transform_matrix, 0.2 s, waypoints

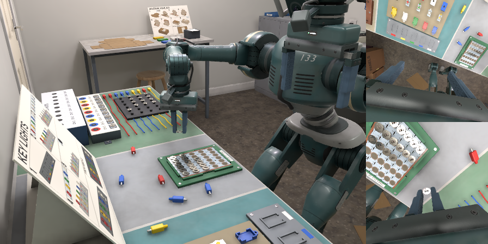R 477 -119 66, 0 -2 -100, 75 -66 1, 20. L 456 323 307, 0 0 -100, 0 -100 0, 110. Base. Camera 950 663 501, -48 -77 -41, -84 54 -3
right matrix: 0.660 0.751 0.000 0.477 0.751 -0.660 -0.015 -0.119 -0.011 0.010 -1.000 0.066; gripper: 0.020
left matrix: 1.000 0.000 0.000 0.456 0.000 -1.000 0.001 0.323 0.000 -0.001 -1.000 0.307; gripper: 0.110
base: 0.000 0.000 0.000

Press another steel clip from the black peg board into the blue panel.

right matrix: 0.660 0.751 0.003 0.481 0.751 -0.660 -0.012 -0.063 -0.007 0.010 -1.000 0.057; gripper: 0.000
left matrix: 1.000 0.000 0.000 0.456 0.000 -1.000 0.000 0.323 0.000 0.000 -1.000 0.307
